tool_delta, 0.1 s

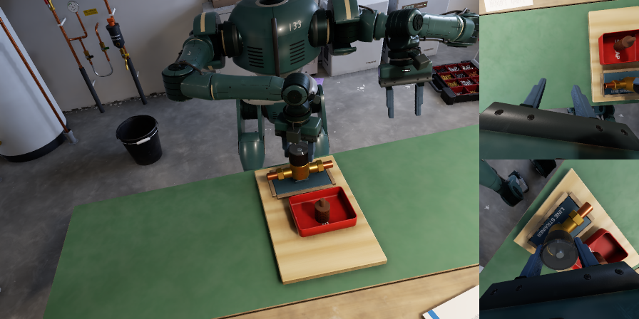R 72 655 719, 1 100 0, 91 -1 -42, 57. L 336 551 723, 5 94 -33, -98 11 16, 50. Base. Camera 777, -10 67 74, 99 14 0

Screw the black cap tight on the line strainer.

R499499500501501532488 L500500500 B500500500
